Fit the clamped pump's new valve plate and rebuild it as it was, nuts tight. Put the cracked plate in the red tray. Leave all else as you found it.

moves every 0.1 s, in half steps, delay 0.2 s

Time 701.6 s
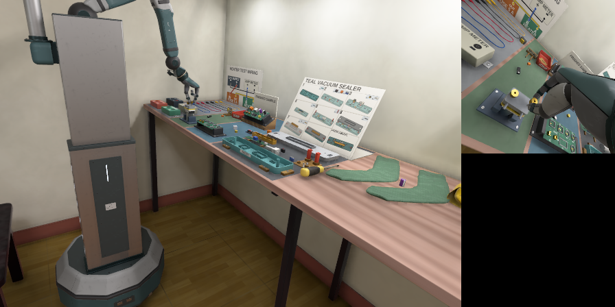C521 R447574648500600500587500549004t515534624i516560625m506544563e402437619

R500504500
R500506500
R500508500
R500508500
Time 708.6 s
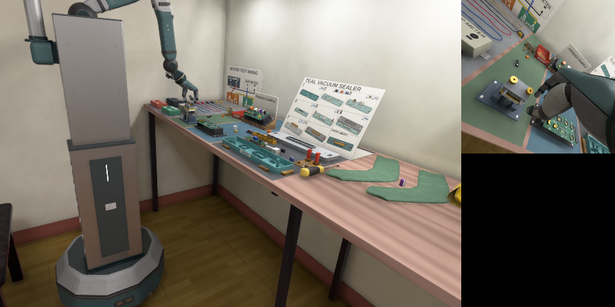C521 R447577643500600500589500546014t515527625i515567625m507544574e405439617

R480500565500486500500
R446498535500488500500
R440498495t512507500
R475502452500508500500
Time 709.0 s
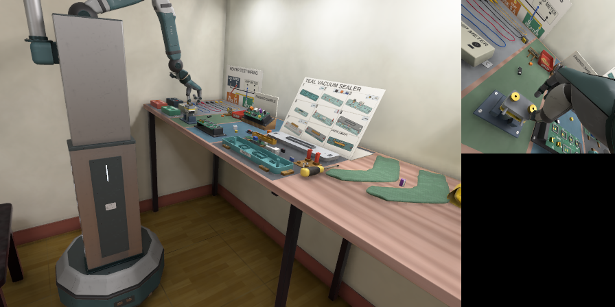C521 R446577652500600500585500552018t511523625i515567625m507544574e403440622

R520500435502516500500t501501500
R552500463
R558500507i500495499
R523500551500492500500
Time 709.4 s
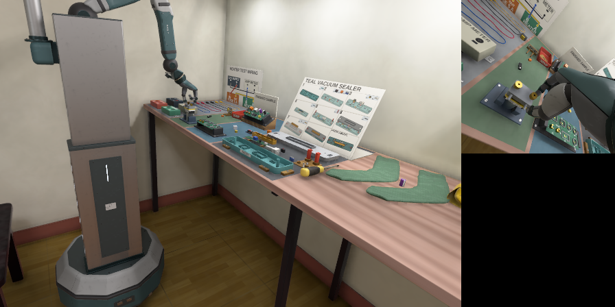C521 R446578644500600500589500546015t516527624i515570626m507544574e404439619

R480500565500486500500i500499500
R448500531500488500500
R442500491t511508499
R475502452500508500500t504505499
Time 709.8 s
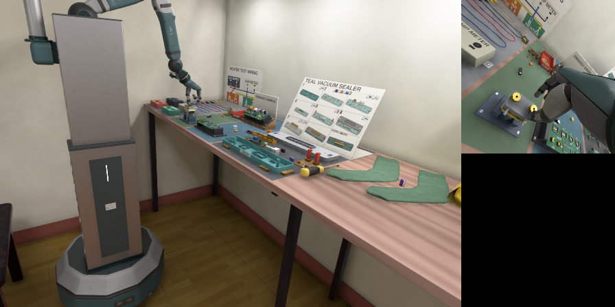C521 R448577652500600500586500551021t510520625i515567625m507544574e404441621

R520500437502516500500t501501500
R552500465500512500500t499500500
R558500507
R525498550500492500500t499500500
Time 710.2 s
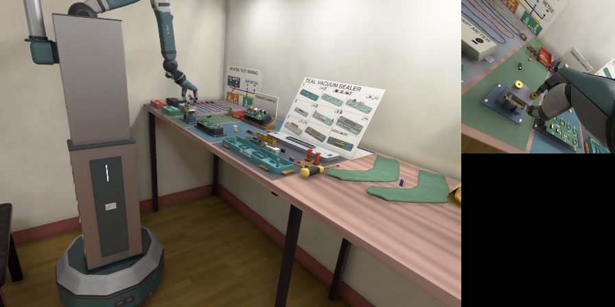C521 R445578644500600500589500546015t516527624i515569626m507544574e404439619

R480500565500486500500
R448500531500488500500
R440500493t512507500
R475500452500508500500
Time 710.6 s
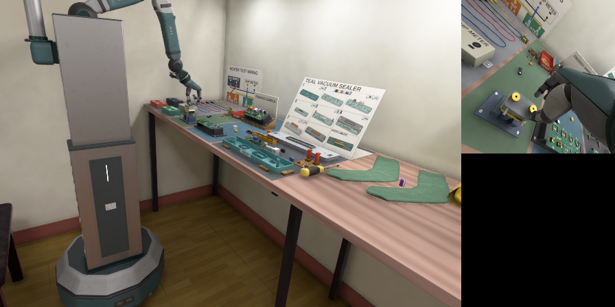C521 R448578652500600500586500551021t508520625i516567625m507544574e404441621

R520500435502516500500t501501500
R552500465500512500500
R558500507i499495499
R525498552500492500500
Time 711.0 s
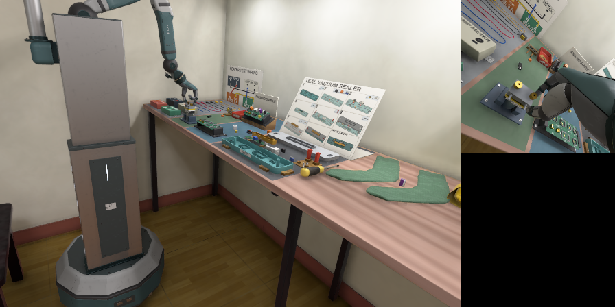C521 R446578644500600500589500546015t516526624i515569626m507544574e404439619

R480500565500486500500
R448500533500488500500
R440500493t512508500
R475502452500508500500
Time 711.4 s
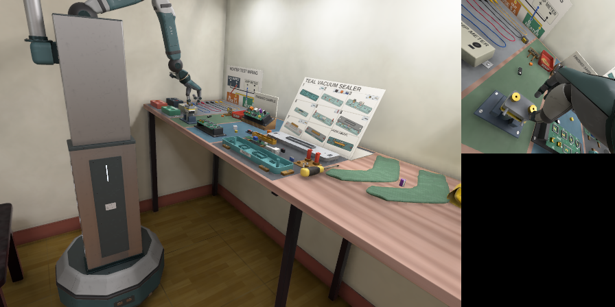C521 R448578652500600500586500551021t508519625i515567625m507544574e404441621

R520500435502516500500t501502500
R552500463500512500500t499500500i500499500
R558500503
R525498550500492500500
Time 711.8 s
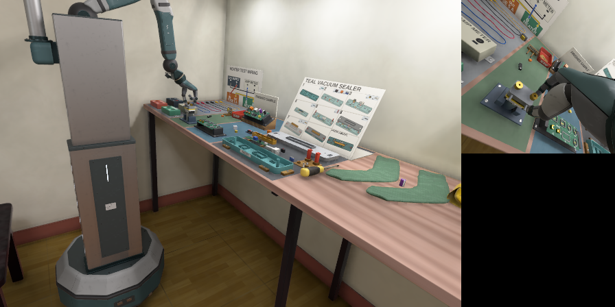C521 R445578644500600500589500547014t516527624i515569626m507544574e404439619

R480500565500486500500
R448500533500488500500
R438500492t515503501
R473500454500508500500t512505500
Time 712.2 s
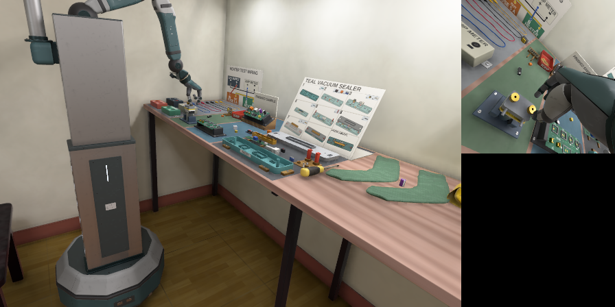C521 R448578652500600500586500551019t499522623i515567625m507544574e404441621

R518500435502516500500t503502500
R554500463502514500500t500501500
R560502499500504502500t498500500
R525498546500492500500
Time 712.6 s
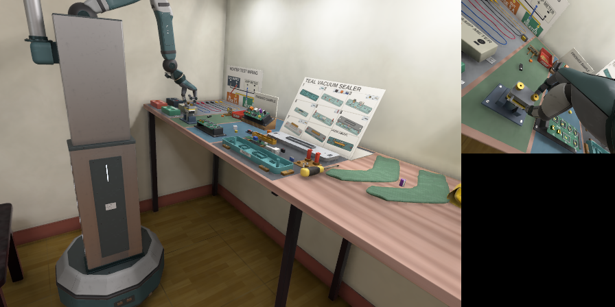C521 R447578644500600500589499546014t516527624i515568626m507544574e405440618

R484500567500486500500
R477500549500488500500
R489498525t514507501
R499498510t512511499
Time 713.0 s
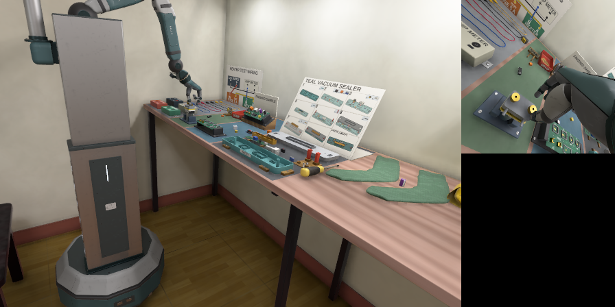C521 R448578653500600500585500552023t507518625i515567625m507544574e403441622

Rt505506499
R494500496t500501500
R471500480t497499500
R452500465500502500500
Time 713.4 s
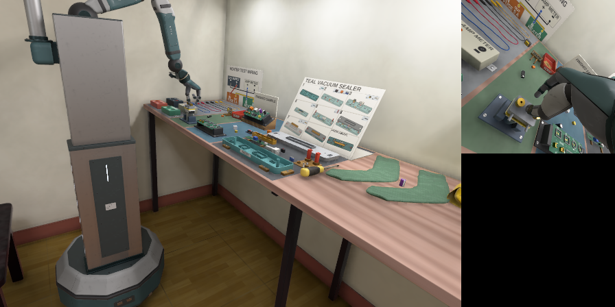C521 R448578654500600500585500552012t518528624i515567625m507544574e403441622

R466500464500504500500
R496500472500506500500
R511500477500506500500
R514502473500506500500
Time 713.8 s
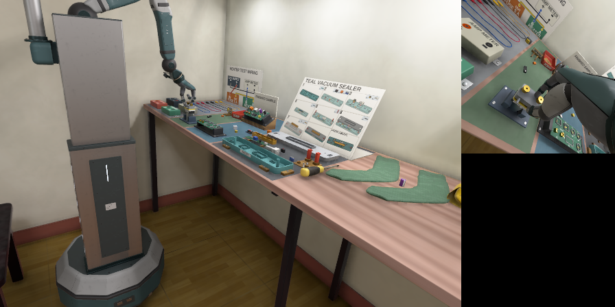C521 R442578648500600500586500550014t515527624i516568626m507544574e403439621

R522500469500508500500
R528500470i499493499
R519500483500504500500
R508500496i500498499
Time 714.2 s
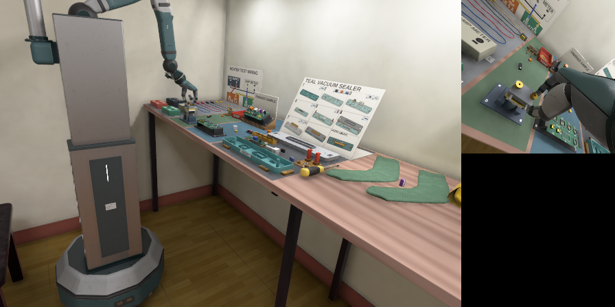C521 R446578644500600500588499547014t515527624i515568626m507544574e404439618

R502500502i500501500
hold
R500496498
R500486502
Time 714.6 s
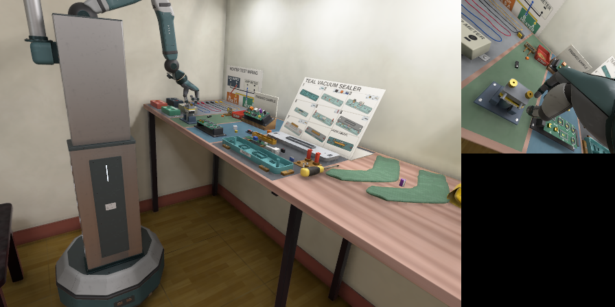C521 R447578643501600500589499546013t515527624i515567625m507544574e405439617

R498474508500498500500
R495476520500496500500
R493486526500494502500
R497494520
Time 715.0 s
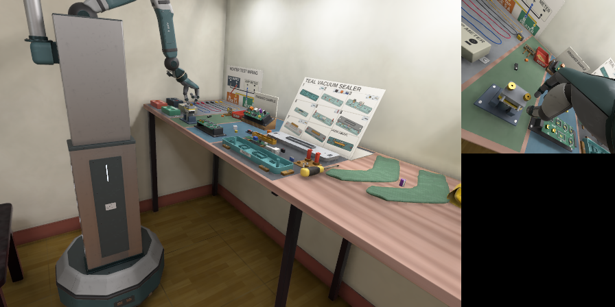C521 R446574644501600500588499547014t515527624i515567625m507544574e403437617

R500498508500498500500
hold
hold
hold
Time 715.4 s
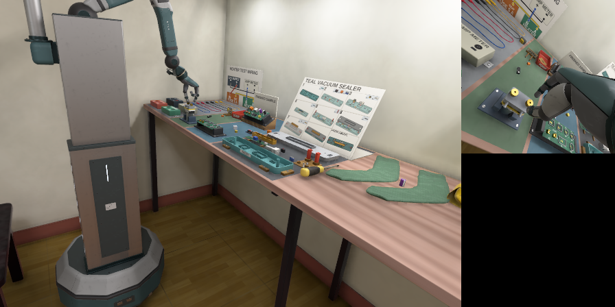C521 R446573648500600500587500549014t515527624i515567625m507544574e402436618

hold
hold
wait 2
R500482500502500496500t500487500i500512500
R498462496505500490500t500481500i500519500
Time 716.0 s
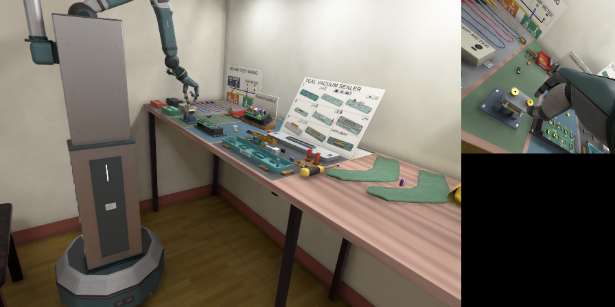C521 R446573647500600500587500549014t515527624i515567625m507544574e402436618

R493444488509502482500i500516500
R485436477513504477500
R484436469514504473500
R484444467513504475500
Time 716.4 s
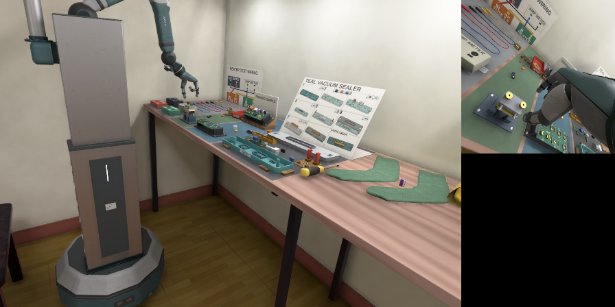C521 R445565646509599505587490548039t515510624i515584626m507544574e399431617

R488458473511504481500
R491474483507504486500
R494488492504502492500
hold
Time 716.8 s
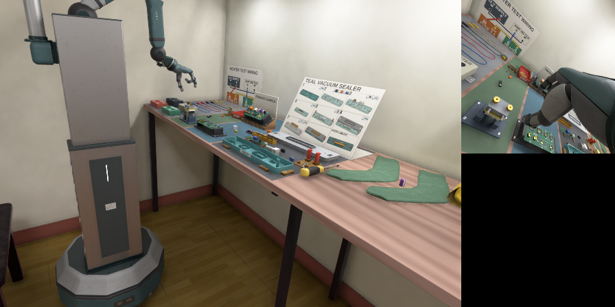C521 R442553640526596513585471543042t515508624i515585626m507544574e396424612

hold
hold
hold
hold
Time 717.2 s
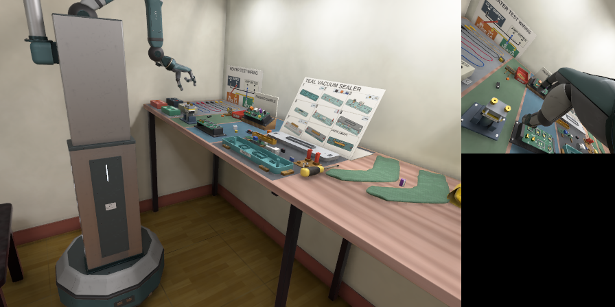C521 R442553640527595514585469543042t515508624i515585626m507544574e396424612

hold
hold
hold
hold
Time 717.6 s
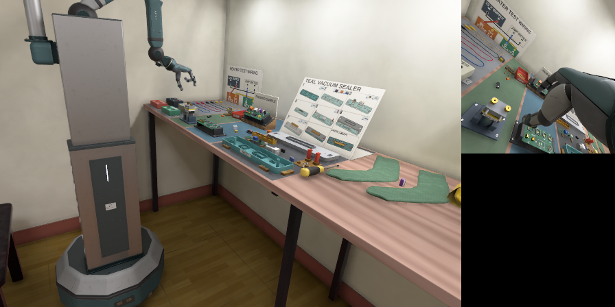C521 R442553640527595514585469543042t515508624i515585626m507544574e396424612

hold
hold
hold
hold
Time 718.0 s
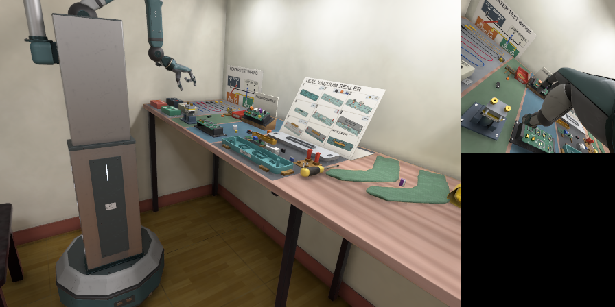C521 R442553640527595514585469543042t515508624i515585626m507544574e396424612

done
